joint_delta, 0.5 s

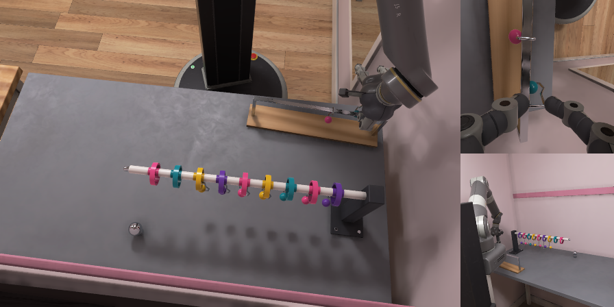R joints -27 51 -9 84 -137 -73 50, 558 268 949, -32 13 -94, -87 35 34, 18, tips 0 -22 176, 30 108 170, 0 19 178, -30 111 168. Torso joints 859. Base. Camera 957 -191 1784, -37 7 -92, 20 98 0

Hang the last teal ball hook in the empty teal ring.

R511445502486525363563485t500507498i500500499m500489497r500486508 B500500500
